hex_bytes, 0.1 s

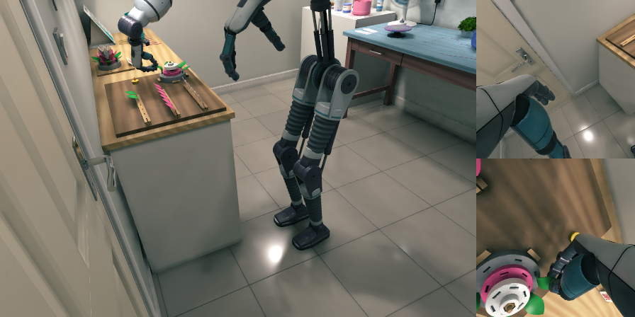R -479 506 1667, 45 57 69, -68 72 -15, 0, tips 22 48 153, 34 66 154, 9 68 154. L 27 250 823, 27 96 12, 87 -29 39, 119, tips 22 14 152, 30 -130 154, 6 -130 154. Base. Camera 1398, -4 56 83, 100 7 0

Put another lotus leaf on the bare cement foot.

8238228018537B282CFFF800800800800800800800800800800800800800800800000800800800800800800800800800800800800
